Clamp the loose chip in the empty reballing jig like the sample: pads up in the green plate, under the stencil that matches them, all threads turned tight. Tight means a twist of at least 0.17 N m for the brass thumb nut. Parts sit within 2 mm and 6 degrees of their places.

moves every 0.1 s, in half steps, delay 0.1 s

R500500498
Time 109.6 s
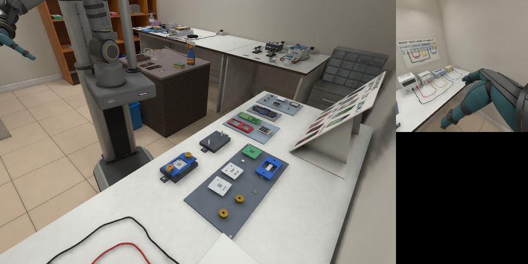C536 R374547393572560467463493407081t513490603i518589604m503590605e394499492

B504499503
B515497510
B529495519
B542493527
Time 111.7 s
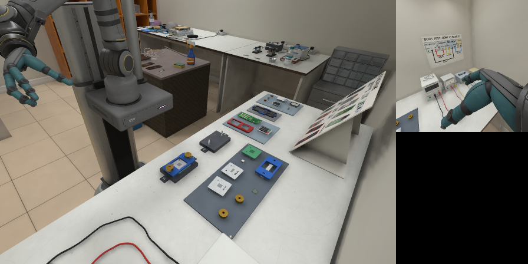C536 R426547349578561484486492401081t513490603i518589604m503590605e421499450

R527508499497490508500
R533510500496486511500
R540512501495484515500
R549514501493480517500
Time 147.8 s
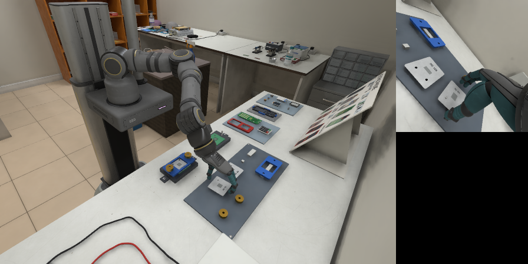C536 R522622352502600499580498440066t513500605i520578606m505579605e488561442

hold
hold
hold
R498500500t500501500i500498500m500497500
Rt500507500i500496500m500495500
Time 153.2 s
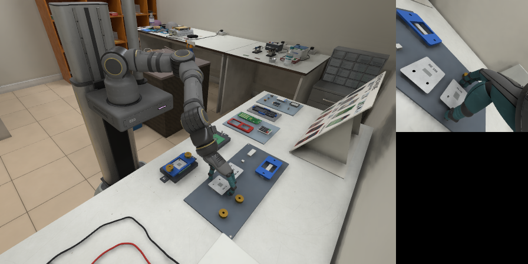C536 R522623353501600498571498430066t513500605i520579606m505579606e488561446

R498504500
R498504500
hold
R500504500
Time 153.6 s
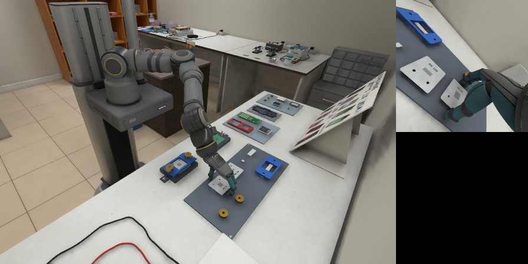C536 R522624353501600498571498430066t513500605i520579606m505579606e488562446

hold
R500506500
R498500498
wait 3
R500500500
hold
Rt500501500
R500498500500500498500t500501499
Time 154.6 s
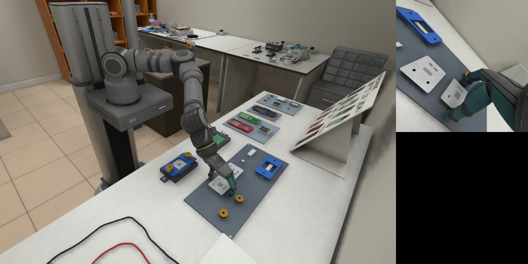C536 R522624353501600498571498430067t513500605i520579606m505579606e488562446

Rt500503500i500498500m500496500
Rt500505500i500492500m500495500
Rt500506500i500496500
Ri500497500m500495500
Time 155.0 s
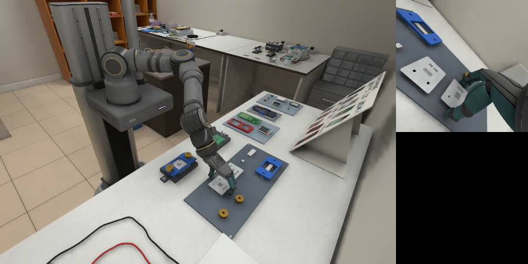C536 R522624353502600499571498430059t513503605i520574606m505575606e488562446

Rt500504500i500497500m500496500
Rt500502500i500499500m500499500
hold
R500498500
R500496500t500502500m500499499
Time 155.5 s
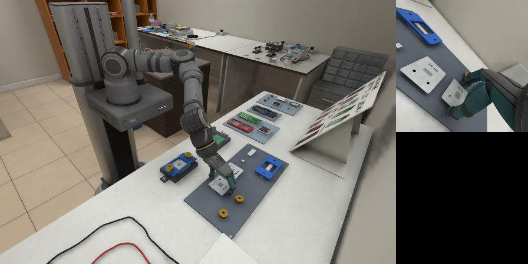C536 R522624353502600499571498430054t513506604i520573606m505573606e488562446

R500492500
R498492500i500499500
R498490498m500499500
R498490498
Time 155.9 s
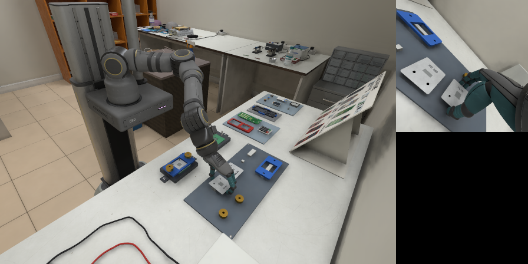C536 R522623353502600499571498430054t513506604i520573606m505573605e488561446

hold
hold
hold
R500482500
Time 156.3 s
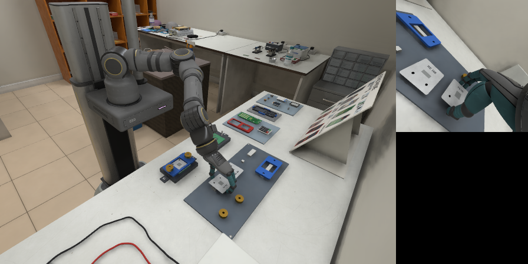C536 R522622353502600499571498430054t513506604i520573606m505573605e488560446

R499466504
R498450520
R499448540
R500460569500498500500e498474569
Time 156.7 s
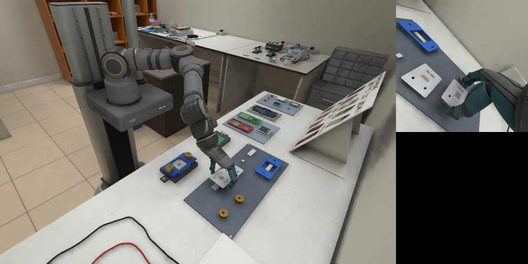C536 R522616355502600498571498430054t513506604i520573606m505573605e488558447

R499480591e494482588
R499494604502498500500e488488599
R499498608502498500500e482490600
R499500608e476494599
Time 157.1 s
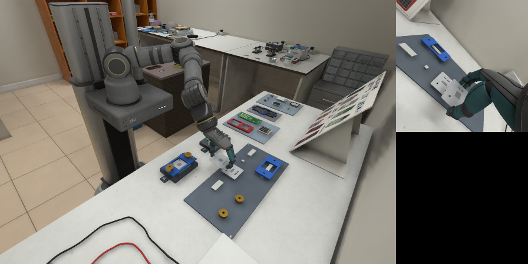C536 R523612371502600498572497431054t513506604i520573606m505573605e487554461

R498500609502498500500
R499500608502498500500
R499500608
R497500603502498500500
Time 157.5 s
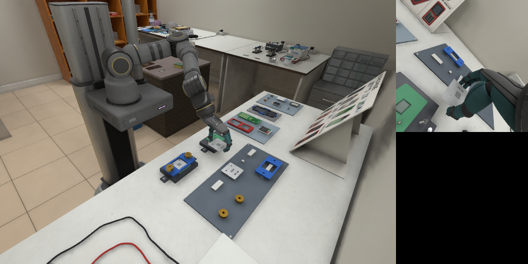C536 R523612390503600499573497431054t513506604i520573606m505573605e482552479

R499502595e447496580
R498514577500498500500e457506559
R500528555500498500500e470514541
R500534533e486516520
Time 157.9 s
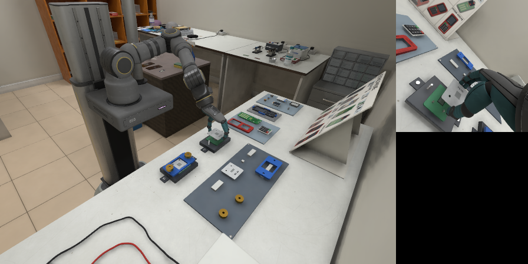C536 R522614407503600499573497432054t513506604i520573606m505573605e473551493

R499530514
R499520504
hold
hold
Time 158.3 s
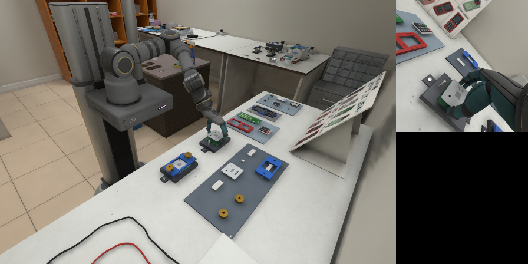C536 R522619410503600499574497432054t513506604i520573606m505573605e472554496

hold
hold
hold
R498500498
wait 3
R498500498502500498500
R499502496505500497500
R499506496505500495500
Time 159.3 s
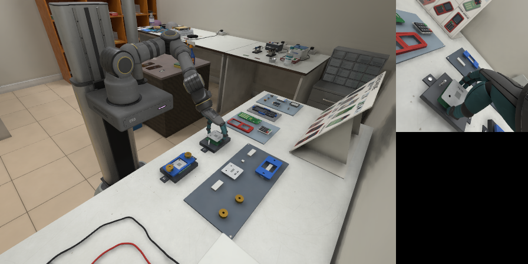C536 R522619410504600500574497432054t513506604i520573606m505573605e472554496

R499508496
R498508498502500498500
R498506498
R500504498
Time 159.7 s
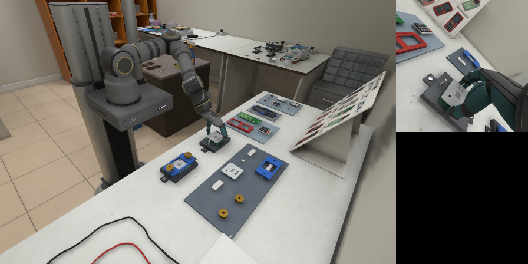C536 R522620409505600502574497432054t513506604i520573606m505573605e472554495

R500504498
R500504500
R498504500
R498504498
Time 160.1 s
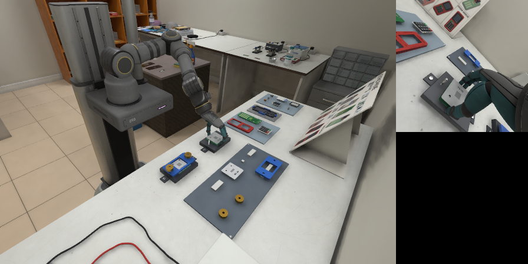C536 R522621410505600502574498432054t513506604i520573606m505573605e473554495

R498504498
R500504498
R500500498
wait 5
Rt499502500
Rt499503500i500499500
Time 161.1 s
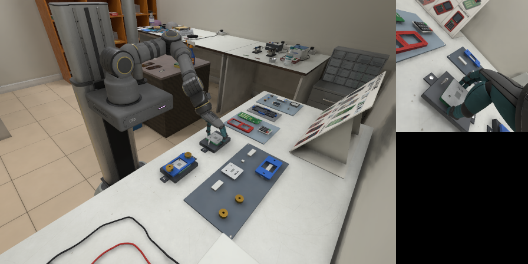C536 R522621410505600502574498432054t513506604i520573606m505573605e473554495

Rt500501500
Rt500499500i500501500m500501500
Rt500498500i500502500m500502500
Rt500497500i500503500m500503500
Rt500497500i500503500m500503500
Rt500496500m500503500
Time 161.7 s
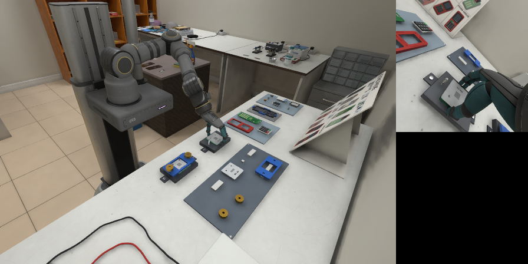C536 R522621409505600502574498432057t513505604i520574606m505574605e473554495

Rt500496500
R498494498i500501500m500502500
R500476498t500498500i500502500m500502500
R505456493i500502500
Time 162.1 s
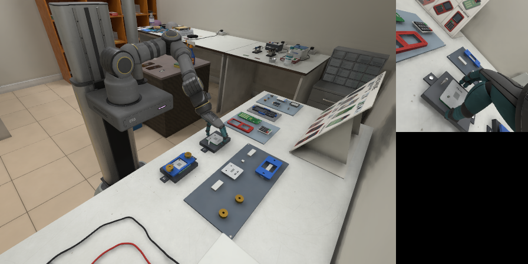C536 R522621409505600502574498432064t513501604i520577606m506578605e473554495

R527450474500500502500
R551458453i500501500
R573474432e549506432
R587488423500502502500e553518420
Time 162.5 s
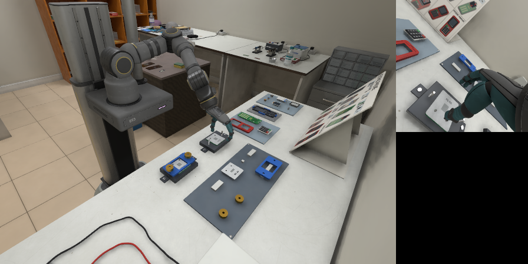C536 R530613403504600502574498432067t513500604i520579606m506579605e477551488

R592496417497502504500e553526408
R594500418e549528399
R592500417498500502500e542532396
R590500419e532530392
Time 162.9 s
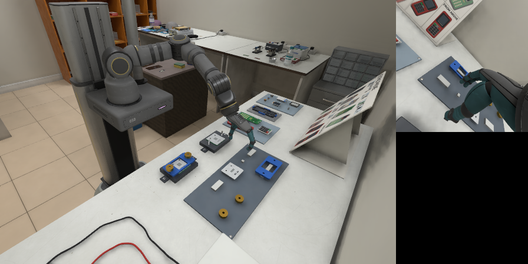C536 R546612389501600501573500432067t513500604i520579606m506579605e486556471

R583500426498500500500e524530393
R575500435500500500500e513530395
R563502444500500500500
R551504454
